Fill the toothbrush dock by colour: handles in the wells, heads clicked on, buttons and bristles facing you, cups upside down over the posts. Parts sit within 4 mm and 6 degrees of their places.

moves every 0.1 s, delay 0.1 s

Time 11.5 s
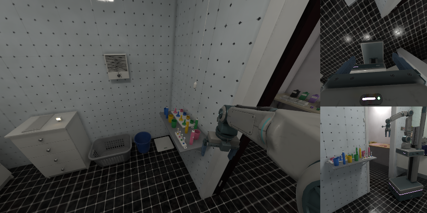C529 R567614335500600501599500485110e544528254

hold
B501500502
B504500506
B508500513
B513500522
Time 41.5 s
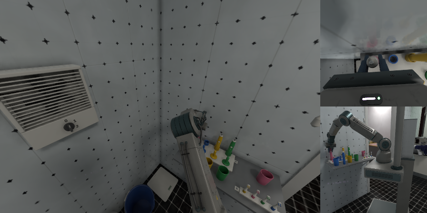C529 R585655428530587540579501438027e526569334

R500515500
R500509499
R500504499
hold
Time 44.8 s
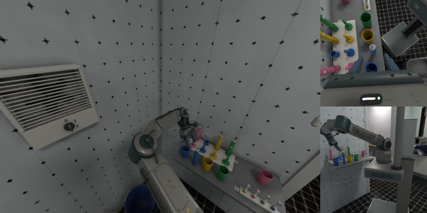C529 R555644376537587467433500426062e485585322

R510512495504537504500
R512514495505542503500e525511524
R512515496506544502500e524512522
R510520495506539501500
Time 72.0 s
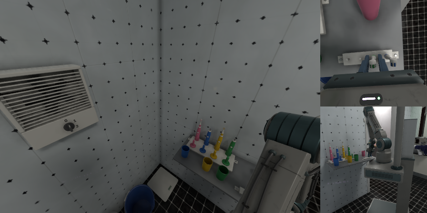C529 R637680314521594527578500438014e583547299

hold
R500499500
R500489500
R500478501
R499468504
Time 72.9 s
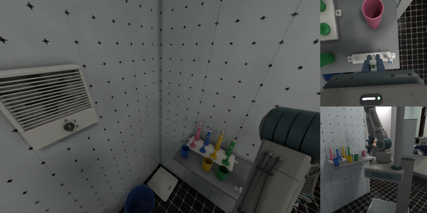C529 R637665319521594527578500438014e572540295

R493469559
R493469559e470506522
R493470560
R492470560
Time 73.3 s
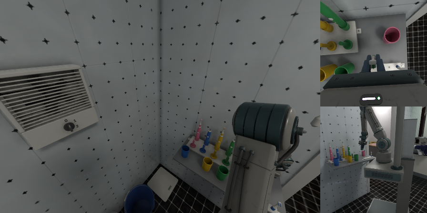C529 R634652342521594527579500438014e559540303

R493469560
R494469559
R494471558
R496478551e493517524
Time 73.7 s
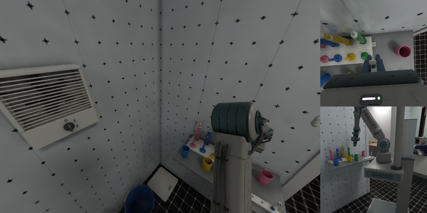C529 R631640367521594526578500438014e551545311

R500486543
R505496532
R507502521
R506503509
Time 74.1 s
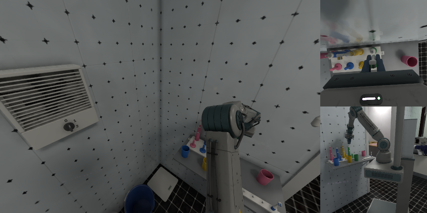C529 R630634385521594526578500438014e550552320

R502501503
hold
hold
R500504500
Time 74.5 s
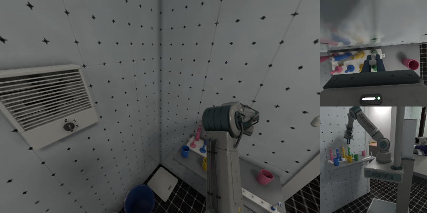C529 R632634387521594527579500438014e551554322

R501507501
R501509501
R500509501
R500511499
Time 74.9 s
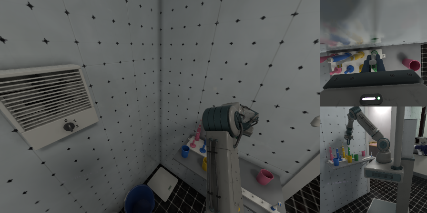C529 R632637388521594527579500438014e551554323

R500513499
R501514500
R500514500
R500515499
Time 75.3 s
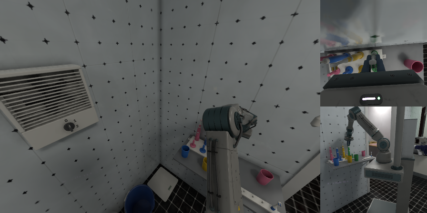C529 R632640388521594527579500438014e552555324

R500517500
R500516500
R500514500
R500506500
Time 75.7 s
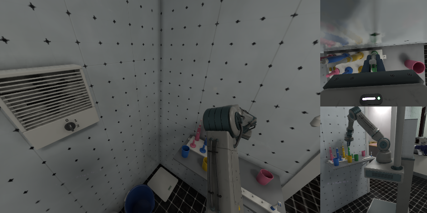C529 R632642388522593529579500438014e553555325

R500498500
R500496500
hold
hold
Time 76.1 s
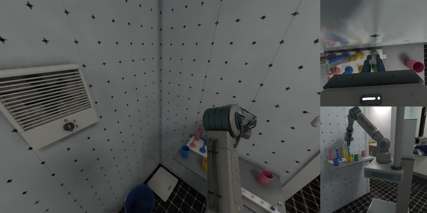C529 R632641388521594527579500438014e552555324

hold
R500501499
R500503499
R500503500
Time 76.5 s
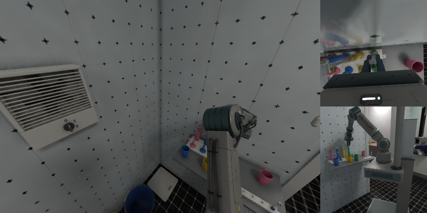C529 R632641387521594527579500438014e552555324

R500502500500500500516
hold
hold
hold
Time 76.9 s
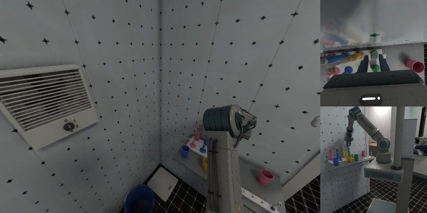C529 R632642387521594527579500438030e552555324

R500498500
R497487497e493496496
R494475491
R490468478
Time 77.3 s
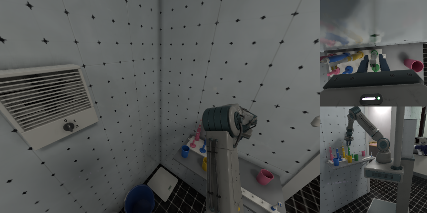C529 R631639387521594527579500438030e551555323

R490471466
R492490452
R494512443
R497525438e501480469
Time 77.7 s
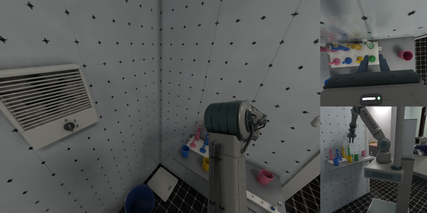C529 R628631372521594527579500438030e547545312

R499527437
R503526438
R506526438
R510526438
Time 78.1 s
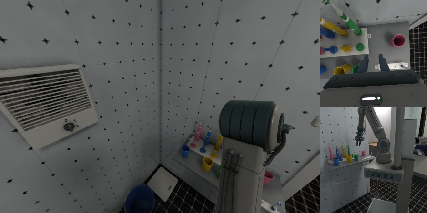C529 R628642346521594527578500438030e550537299

R513527439
R517526440e527499488
R519526442e529503493
R519524447
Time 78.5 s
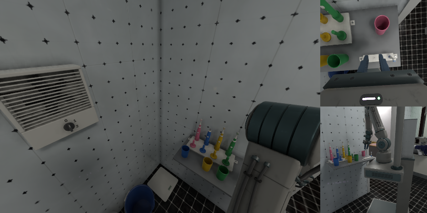C529 R634653321521594527578500438030e559535291

R518521454
R514515466
R509510479
R504504490
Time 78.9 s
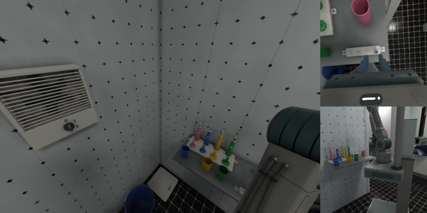C529 R640660304521594527578500438030e571537289

hold
hold
hold
R504511505
R508522510
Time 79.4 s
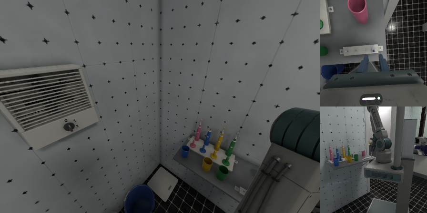C529 R641661303521594527578500438030e573538288

R511533513
R510535513
R506530508
R503521504e515514511
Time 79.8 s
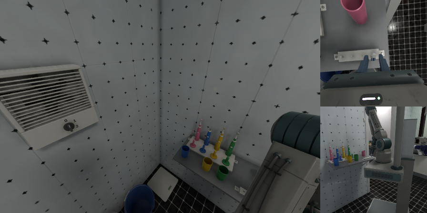C529 R645672307521594527578500438030e583544295

R500513501
R500509500500500500477
R500506499
hold
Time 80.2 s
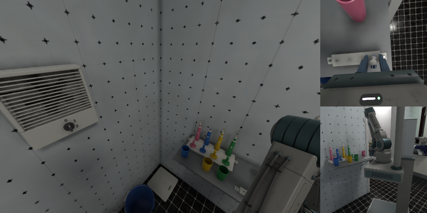C529 R645679308521594526578500438025e587549298

hold
R500499500
R500490500
R499478501
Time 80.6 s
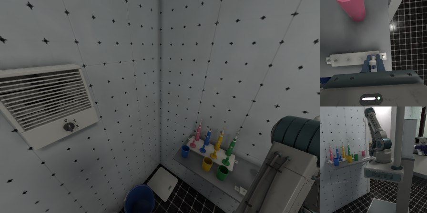C529 R645679308521594526578500438014e588549298

R497469503
R494467509
R484471524
R472476539
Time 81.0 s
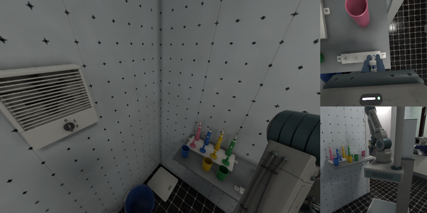C529 R644667311521594527578500438014e579543295

R464480548
R462480551
R464480552
R464480553e459498511
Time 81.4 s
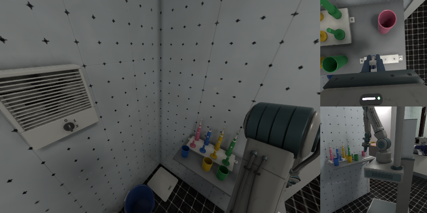C529 R630659330521594527578500438014e563538296

R466480554
R467480556
R470480557
R472479558
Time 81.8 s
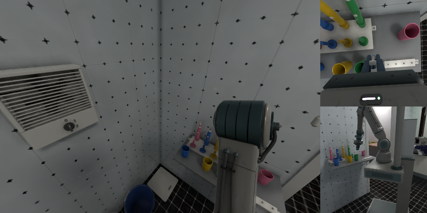C529 R616650352521594526578500438014e547538301

R475479559e470514522
R477480560
R480481561
R482480561
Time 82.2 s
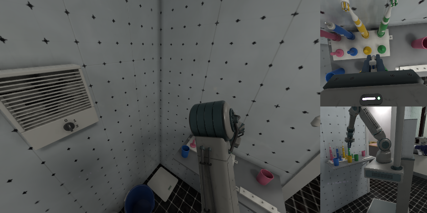C529 R606642376521594526578500438014e535544309

R483480561
R484481559
R489487553e496526528
R495493544
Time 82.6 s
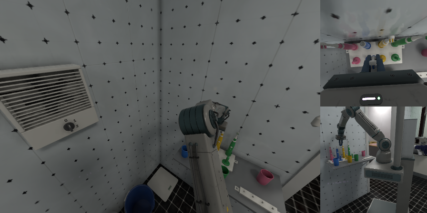C529 R599634401521594526578500438014e531553320

R501500532
R505504521
R505503510
hold
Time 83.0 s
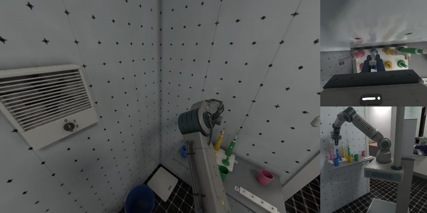C529 R599634413521594526578500438014e532561329

hold
R500500499500500499500
hold
hold
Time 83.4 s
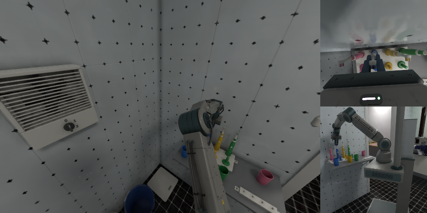C529 R599635413521594527578500438014e533562329

R501503500
R501507501
R501510501
R501510501
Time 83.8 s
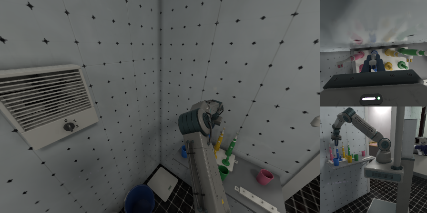C529 R599636413521594527578500438014e533562330

R501511500
R500513500
R500514499
R500514500
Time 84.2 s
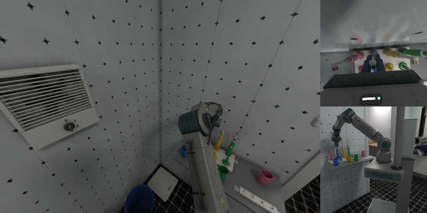C529 R600640413522594527578500438014e533564331

R500516500
R500518500
R500516500
R500515500
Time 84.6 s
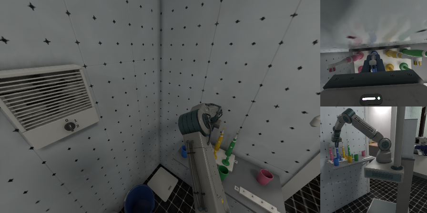C529 R600642414522593528579500438014e533564332

R500507501
R500498500
R500497500
hold
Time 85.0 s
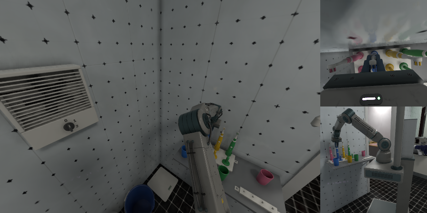C529 R599641413522594527579500438014e533564331

hold
R500498500
hold
hold
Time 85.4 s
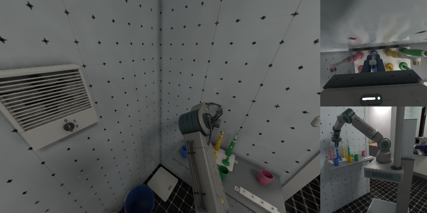C529 R599641413521594527578500438014e533564331

R500499500
R500498500
hold
R500499500
hold
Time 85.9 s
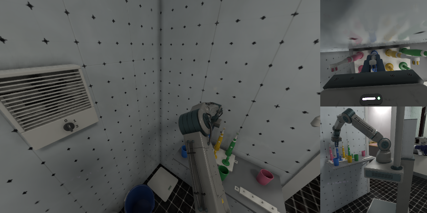C529 R599640413521594527578500438014e533563331

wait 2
R500502500
R500504500
hold
R500502499500500500516
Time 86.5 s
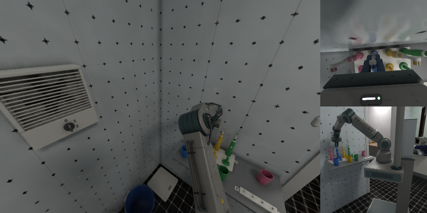C529 R599641413521594527578500438014e533564331

hold
hold
hold
R500497499
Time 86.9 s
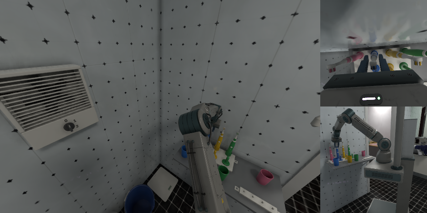C529 R599642413521594527578500438030e533564331

R497486496
R493473491e492488488
R484463482499501501500e484481480
R476464472498504502540
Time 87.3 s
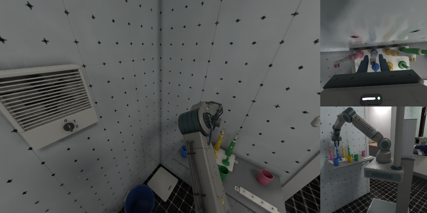C529 R598637411521594527578500438030e532561329

R476480455494512506540
R483501440490521510540
R502516435487528515516
R519522437487532518500e517501506
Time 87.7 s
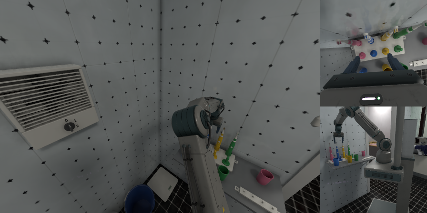C529 R590628395517597517568501427081e525552319

R534524441488534521500e533508516
R539524446491535522500e545511519
R541523450494534523500e554511517
R541522451496534523500e559512513
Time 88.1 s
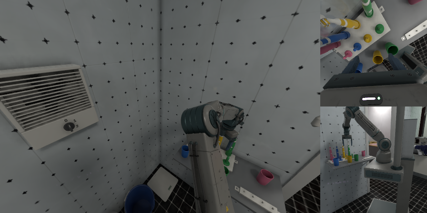C529 R601637371493600499528501404086e536554322

R541522452499534524500e563514508
R542521454502533523500e566516503
R543520457506533522500e569517497
R545520459508532521500e571520491
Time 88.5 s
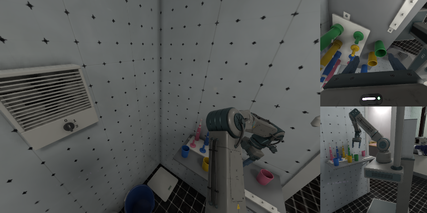C529 R617646351461592508480500402086e561559326

R550520463509530519500e572525486
R556520469510528516500e572530481
R560519476510525513500e568534476
R562519480509521511500e565532467
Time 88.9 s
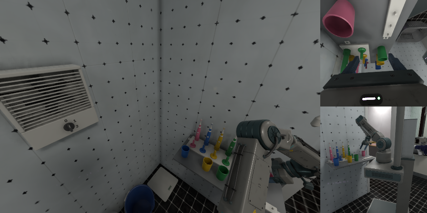C529 R638655336448576538441500419086e590570321

R560516486508517508500e557529463
R555513491507514505500
R540510496505509503500
R526506500503505501500
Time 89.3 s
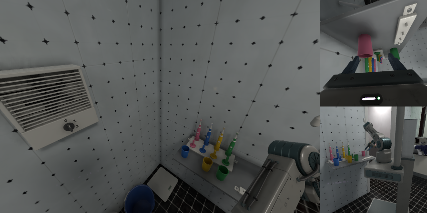C529 R661661330451564560423500437086e613582308

R512503501501502500500
R504501501
R500500501
hold
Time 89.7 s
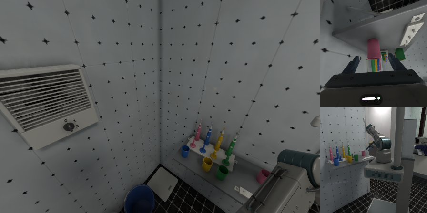C529 R669663330453561563420500440086e618587304

hold
hold
hold
R500501500
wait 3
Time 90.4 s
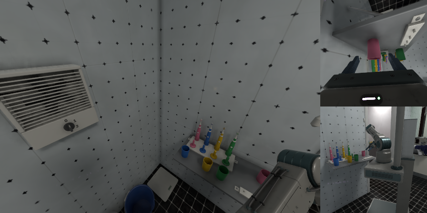C529 R669663330453561563420500440086e618587304

R493508510
R485517519
R479524527
R479525527
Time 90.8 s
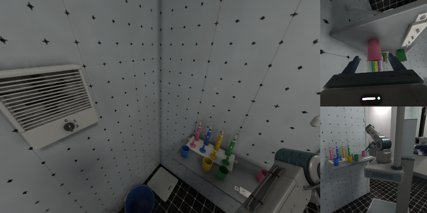C529 R666666334453561563420500440086e617587307

R483521522
R488515516
R493509509e495505509
R495506507500500500464
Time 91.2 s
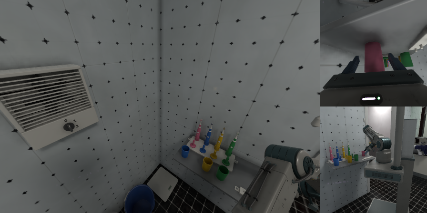C529 R659675342453561563420500440086e614589312

hold
R499501501
hold
R500499500499501499500
